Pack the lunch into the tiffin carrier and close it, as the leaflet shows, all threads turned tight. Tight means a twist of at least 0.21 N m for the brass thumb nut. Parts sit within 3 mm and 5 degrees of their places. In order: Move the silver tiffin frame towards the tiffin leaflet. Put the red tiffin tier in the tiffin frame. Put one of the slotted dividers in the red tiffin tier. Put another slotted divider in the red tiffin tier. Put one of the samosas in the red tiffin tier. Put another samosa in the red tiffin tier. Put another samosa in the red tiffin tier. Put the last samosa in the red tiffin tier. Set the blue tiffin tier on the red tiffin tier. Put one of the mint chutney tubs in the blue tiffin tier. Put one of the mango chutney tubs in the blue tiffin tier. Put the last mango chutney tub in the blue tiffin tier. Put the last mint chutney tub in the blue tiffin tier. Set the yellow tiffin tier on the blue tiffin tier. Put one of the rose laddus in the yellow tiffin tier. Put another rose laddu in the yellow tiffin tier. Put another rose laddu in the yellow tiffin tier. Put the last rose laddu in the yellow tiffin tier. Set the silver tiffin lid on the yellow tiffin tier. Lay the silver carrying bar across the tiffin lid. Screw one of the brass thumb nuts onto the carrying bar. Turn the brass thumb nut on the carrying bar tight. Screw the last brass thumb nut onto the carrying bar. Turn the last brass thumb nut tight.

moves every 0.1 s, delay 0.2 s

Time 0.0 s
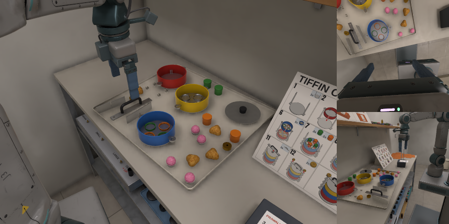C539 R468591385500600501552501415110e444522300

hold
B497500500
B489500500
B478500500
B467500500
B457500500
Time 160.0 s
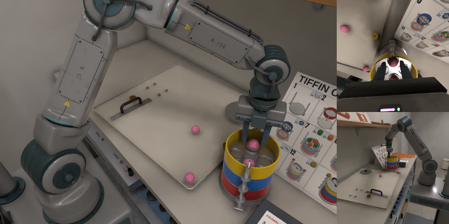C539 R552630374501600500594499466038e471541383

R471486537500536500503e469494514
R469499540500538500500e470498518
R469511539501539500500e473502522
R470522539501539500500
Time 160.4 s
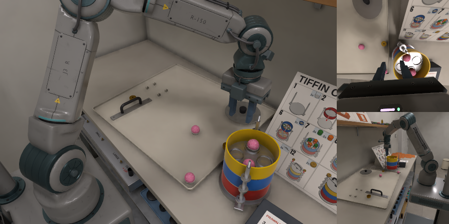C539 R542620386501600500571499430041e459537386

R470532538500538500500
R471539537500537501500
R473543535501534501500
R476545532501531500500e485524534
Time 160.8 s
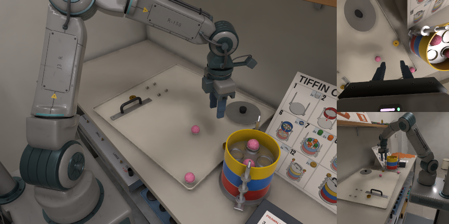C539 R529631403501600500522499402041e447539396

R479542526500527500500
R484534520500520500500
R489524513500513500500
R494514508500508500500
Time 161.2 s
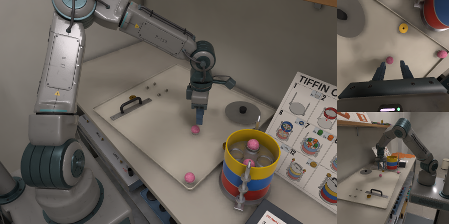C539 R519649416501600500478500402041e441549410

R497507505501504500500
hold
R500500499500500500500
hold
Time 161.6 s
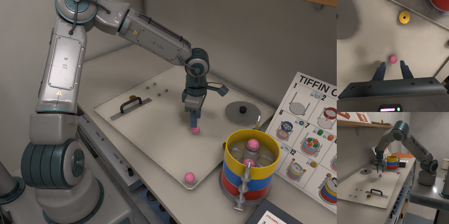C539 R516655419501600500468500405041e440553415

hold
R500506500
R500514500
R500521500
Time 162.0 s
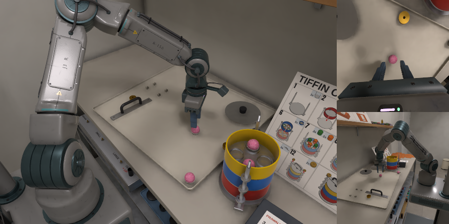C539 R516655419501600500468500405041e439553415

R499522500
R499518499e505509507
R499511500e502506505
R500505500e501503502
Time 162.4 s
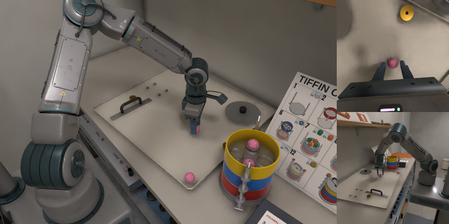C539 R516664419500600500468500405041e442556417

Re501501501
hold
R500500500500500500497
hold
